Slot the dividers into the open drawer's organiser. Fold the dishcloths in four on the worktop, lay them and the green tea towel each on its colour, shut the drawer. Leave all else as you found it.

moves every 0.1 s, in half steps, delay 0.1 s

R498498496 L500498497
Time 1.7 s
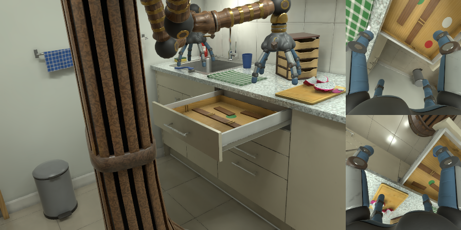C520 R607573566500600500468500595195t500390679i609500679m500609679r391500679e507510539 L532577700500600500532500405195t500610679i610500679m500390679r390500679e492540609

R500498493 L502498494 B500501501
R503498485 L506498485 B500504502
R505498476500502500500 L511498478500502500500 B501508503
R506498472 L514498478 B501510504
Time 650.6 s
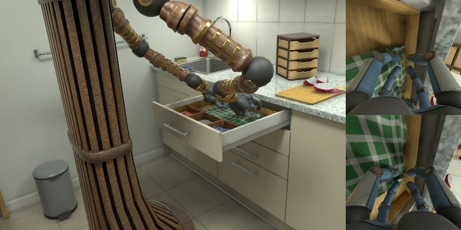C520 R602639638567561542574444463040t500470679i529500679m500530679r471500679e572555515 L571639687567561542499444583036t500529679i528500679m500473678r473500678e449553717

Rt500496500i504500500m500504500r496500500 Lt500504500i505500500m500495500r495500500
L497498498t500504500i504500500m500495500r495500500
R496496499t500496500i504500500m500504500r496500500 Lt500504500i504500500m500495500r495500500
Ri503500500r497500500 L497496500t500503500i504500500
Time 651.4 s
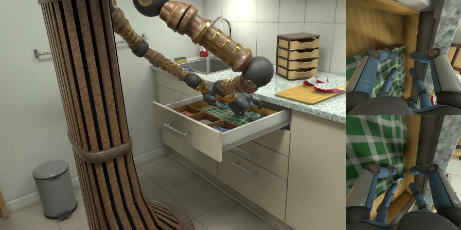C520 R601638638567561542574444463055t500462679i538500679m500537679r462500679e572555514 L571638687567561542499444583057t500538679i538500679m500462679r462500679e449553717

hold
hold
R495496496 L495496496
R491492496 L494494495
R488488493 L489488492499500502500
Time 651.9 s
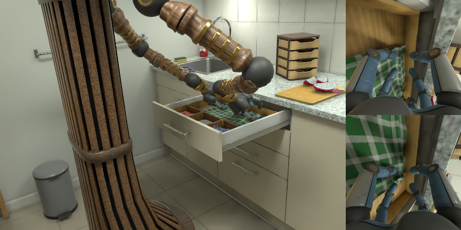C520 R601638638567562542574445463057t500462679i538500679m500538679r462500679e572555514 L570638687567561541500444583057t500539679i538500679m500461679r462500679e449553717

R484484491e506492499 L484484488
R479480487497500500500 L479480487
R476476485 L476476485499498502500
R475472484498500503500 L473470485499498504500
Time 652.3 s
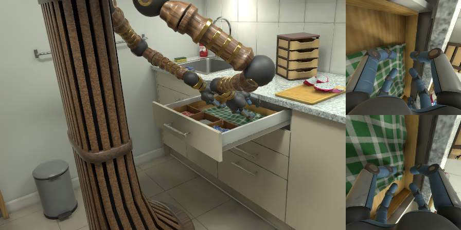C520 R597634636567562541575444464057t500462679i538500679m500538679r462500679e572553512 L567635684567562541500445583057t500539679i538500679m500461679r462500679e447552718

R474470481498502503500 L475468484499500504500
R476468482496500505500e512484491 L475468484496500505500
R476466482495500506500e515478493 L473468485494500508500
R479464482494500508500e513478492 L474464491496500509500
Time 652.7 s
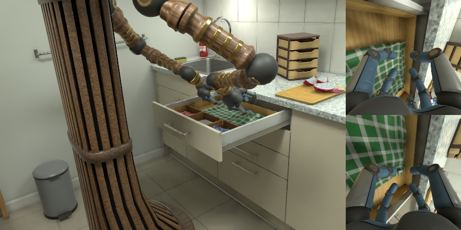C520 R592628632564565540576446465057t500462679i538500679m500538679r462500679e574551509 L561628681564566540502447585057t500539679i538500679m500461679r462500679e445550721

R480464480494500508500e512480491 L474464491496500509500
R481464481494500508500e512480491 L474464491494500508500
R481464481496502509500e512480491 L476464492495500506500
R481462481496502509500 L476464492495500506500
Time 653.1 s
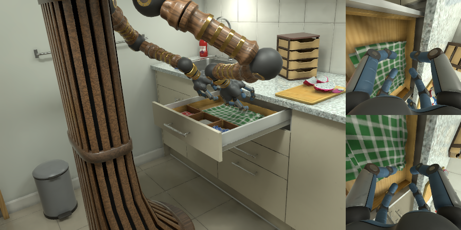C520 R587620628560571537580450467057t500462679i538500679m500538679r462500679e576547506 L555620679560571537505450587057t500539679i538500679m500461679r462500679e443545725

R483464480494500508500 L476464492496500509500
R485464479494500508500 L475464494496500509500
R487464481494500508500e512476494 L475464494494500508500
R485464479494500508500e512474494 L475462497494500508500
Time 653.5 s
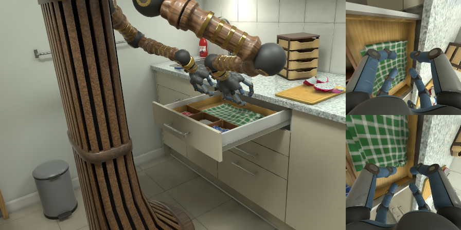C520 R583612623555577534583454469057t500462679i538500679m500538679r462500679e579541502 L549612678555576534509454589057t500539679i538500679m500461679r462500679e441539728

R485462479494500508500e510476493 L475464497496500509500
R487464478494500508500e510478490 L475464497496500509500
R489464477494500508500e508478489 L475462497494498508500
R491464478495500506500e508478489 L477464498494498508500
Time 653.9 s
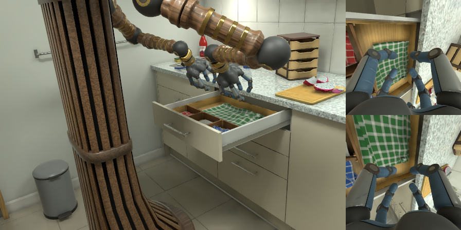C520 R580605619550581531586458471057t500462679i538500679m500538679r462500679e580537500 L544605677550581531511458590057t500539679i538500679m500461679r462500679e440535731

R491466478495502506500e509478492 L478468499497500508500
R491472481495502506500 L483472500497500508500
R495478486496500505500 L484478501496500505500
R497486490 L489486502498500503500
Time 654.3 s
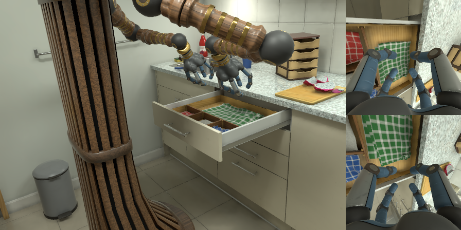C520 R579598614546584528588462472057t500462679i538500679m500538679r462500679e582532497 L540599677545584528513462592057t500539679i538500679m500461679r462500679e438530733

R498492493499500502500 L493490500
hold
R498498499 L498498499
hold
hold
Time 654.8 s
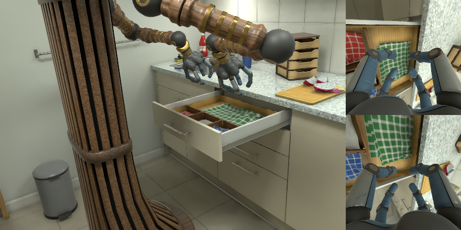C520 R579597614545585528588462472057t500462679i538500679m500538679r462500679e582531496 L539597677545585528513463592057t500539679i538500679m500461679r462500679e437529734

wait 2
Rt500504500i500500501m500500501r501500501
Rt500518500i499502505m500499505r503501504
Rt500542495i495503507m499495507r504502508
Rt500557483i493504508m499493508r503503509
Rt500547479i494503505r505502505
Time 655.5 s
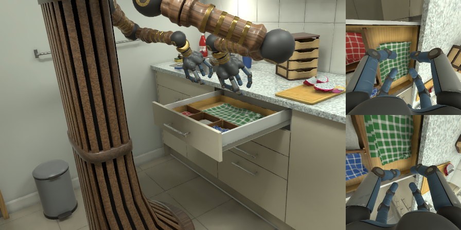C520 R579597614545585528588462472025t500493678i538502686m500537686r462502686e582531496 L539597677545585528513462592057t500539679i538500679m500461679r462500679e438529734

Rt500525485i495502502r506501501
Rt500509493
Rt500501499i497500499m500497499r503500499
Rt500497502i491499491m500493491r506499491
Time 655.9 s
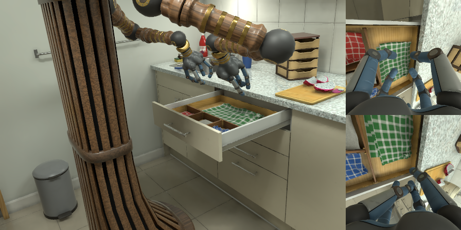C520 R579597614545585528588462472000t500526662i533505689m499534690r467503689e582531496 L539597677545585528513462592057t500539679i538500679m500461679r462500679e438529734

Rt500484511i495497471m500493472r505498472
Rt500479514i500496453m501499452r497497452
Rt500481513i511497456m501505452r490498459
Rt500489508i513498475m500500466
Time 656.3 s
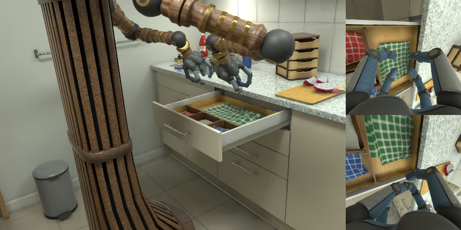C520 R579597614545585528588462472000t500518667i521502659m500533667r478501659e582531496 L539597677545585528513463592057t500539679i538500679m500461679r462500679e438529734

Rt500492505i509499491m500505492r493500494
Rt500494503i505500497m500503497r496500496
Ri502500498r498500495
Rt500493503i503500505m500502502r497500502
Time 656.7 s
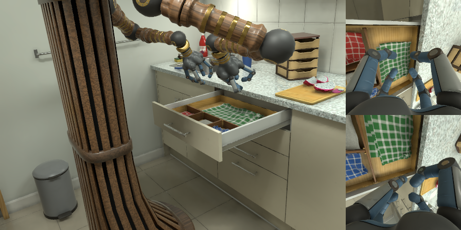C520 R579597614545585528588462472012t500501678i533500633m500533634r467500636e582531496 L539597677545585528513463592057t500539679i538500679m500461679r462500679e438529734

Rt500467511i521500529m500512525r479500528
Rt500429511i561500544m500540544r439500543
Rt500417501i597500521m500559539r403500521
Rt500427489i582500497m500556519r418500497
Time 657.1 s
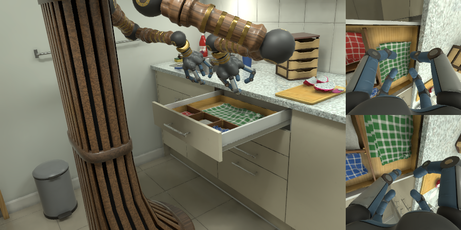C520 R579597614545585528588462472066t500463690i558500665m500548661r442500665e582531496 L539597677545585528513462592057t500539679i538500679m500461679r462500679e438529734

Ri546500484r453500484
Ri517500490m500518498r483500490
Ri507500495r492500494
Ri505500496r496500496
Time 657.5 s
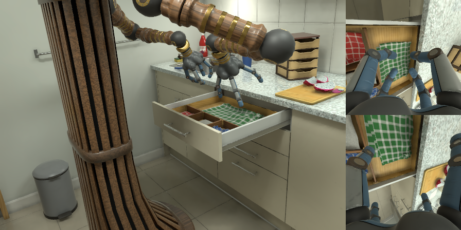C520 R579597614545585528588462472195t500391679i643500661m500607680r357500660e582531496 L539597677545585528513462592057t500539679i538500679m500461679r462500679e438529734

hold
Ri504500496
Ri502500498
R498498499
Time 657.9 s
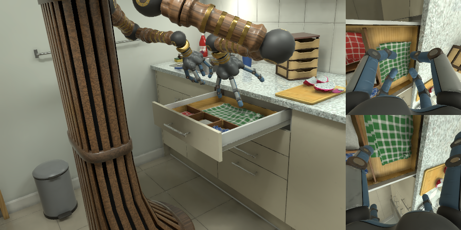C520 R579597614545585528588462472195t500390679i644500659m500609679r355500658e582531496 L539597677545585528513463592057t500539679i538500679m500461679r462500679e438529734

R498496499500496500500i503500497 L497498500
R496496499500494500500 L495498504
R496496499500492497500 L494498505
R496494499500490497500 L494498505
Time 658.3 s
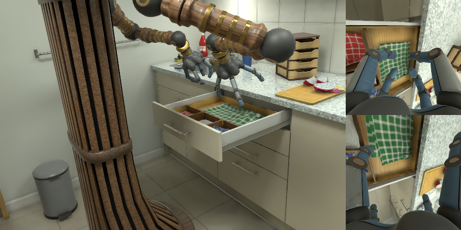C520 R578597614545584529589461475195t500390679i644500660m500609679r354500657e582530496 L539597678545585528514462592057t500539679i538500679m500461679r462500679e436529734

R496494499500488497500 L492496507
R494494501500486497500e508476496 L491496508
R494492501498482496500 L492496511
R494492501498480496500 L491496513
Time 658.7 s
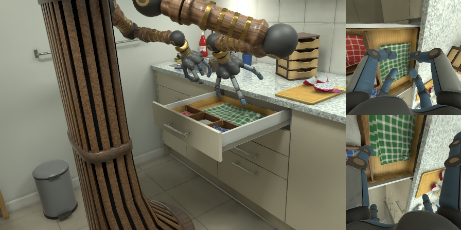C520 R578596614544584533590459484195t500390679i644500660m500609679r354500657e583527494 L537597680545585528513462592057t500539679i538500679m500461679r462500679e435528735

R492492501498478496500 L488496513
R492492501499478494500 L487496515
R492492501499476494500e508466489 L488496516501500498500
R490494503499474494500e510462490 L488496516
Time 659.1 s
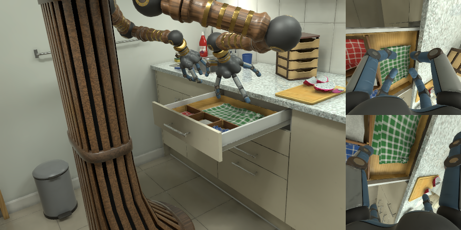C520 R576594615540582540589455502195t500390679i644500660m500609679r354500657e585519492 L535596684545585528513462592057t500539679i538500679m500461679r462500679e429526736

R492494504498474496500 L487496518
R492494504498474496500 L487496518
R492494504499474494500 L487496515
R490496503499474494500 L485496517
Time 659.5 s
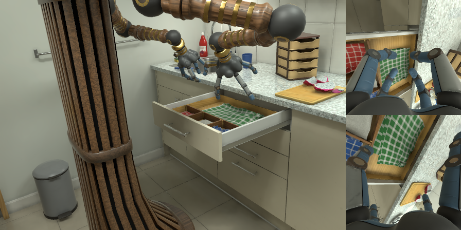C520 R575593616536582545586452518195t500390679i644500660m500609679r354500657e586514490 L533596687545584528513462592057t500539679i538500679m500461679r462500679e425524737

R489496505498474496500e508462499 L487494518501500498500
R489496505498474496500e510456503 L487494518
R488498506499474494500e510460507 L487496518
R491498506499474494500e508462506 L488498516
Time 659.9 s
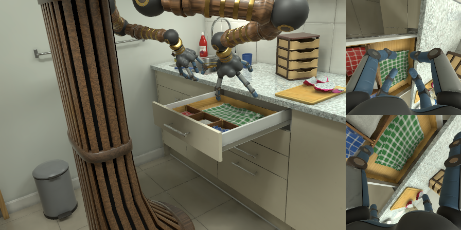C520 R572593618529581551579449535195t500390679i644500660m500609679r354500657e587506490 L530595691546584529513462591057t500539679i538500679m500461679r462500679e420522738

R491496506498474496500 L488496516
R489498505498474496500 L487494515
R488498506499474494500 L485494517501500498500
R490498507499474494500 L487496518
